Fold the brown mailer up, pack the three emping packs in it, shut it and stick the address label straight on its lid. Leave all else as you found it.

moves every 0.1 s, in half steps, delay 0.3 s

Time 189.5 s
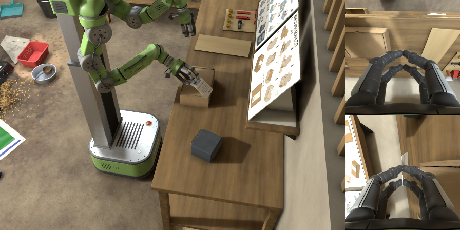C550 R518827585580538452467593519000t518495646i518506646m482506645r482495646e400827587 L516813662526596493522501597000t519507646i518494646m482495646r482508646e439797683

hold
hold
hold
hold
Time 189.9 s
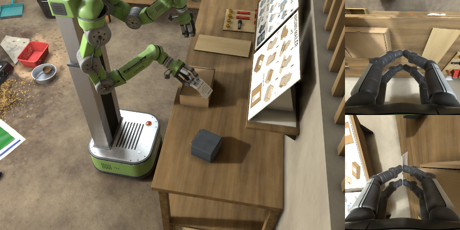C550 R518827584580538453468593520000t518495646i518506646m482506645r482495646e400827587 L515812661527596494522500598000t519507646i518494646m482495646r482508646e439797683

hold
R497500511500496500500 L511508477504524502500
R497502524500490500500 L527520458510550505500
R497504530500488500500 L534524448511562506500
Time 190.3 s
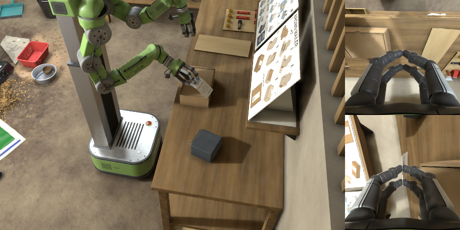C550 R518827584580537453468593519000t518495646i518506646m482506645r482495646e400827587 L515812662527596494522500598000t519507646i518494646m482495646r482508646e439797683

R498504528500488500500 L534524445510562505500e548494479
R497504530500486500500 L534524445510562505500i500504499e549496477
R496504528500486500500 L534524445510562505500e551492473
R496502528500488500500 L533522447510562505500
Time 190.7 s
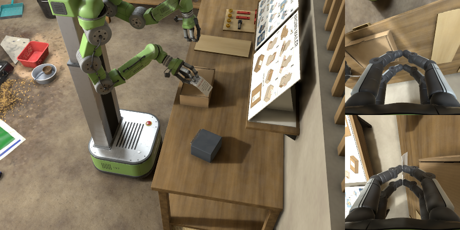C550 R518827589582538458467593517000t518495646i518506646m482506645r482495646e399827586 L521817653520598492553496585000t519507646i518494646m482495646r482508646e445796680

R496502528500488500500 L532522445510564505500i500504498m500503498
R497502530500486500500 L534522445510564505500
R497504530500486500500 L534524445508562503500
R497504530500488500500 L534524445507562505500
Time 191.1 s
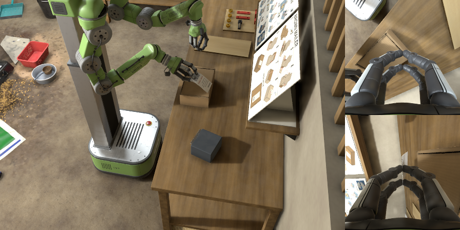C550 R517828595586538465465593514000t518495646i518506646m482506645r482495646e397827585 L528822642511599492584495553000t519507646i518494647m482495646r482508646e455794675

R496502528500488500500 L532524445507562505500
R496502528501488499500 L532522445510562505500
R497506527500488500500 L529522445508558503500
R498522518502492509500 L512520444504538502500
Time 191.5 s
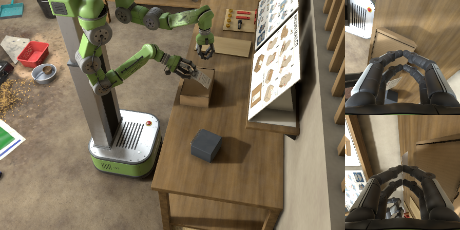C550 R517829601588538473464593511000t518495646i518506646m482506645r482495646e396827584 L535827631503600495599497511000t519507646i518494646m482495645r482508646e466789667

R498538507503496516500 L491522444
R494540502505498517500 L479522446r500496499
R490538504505500517500 L479522446
R487534503505500517500 L478524448m500504499
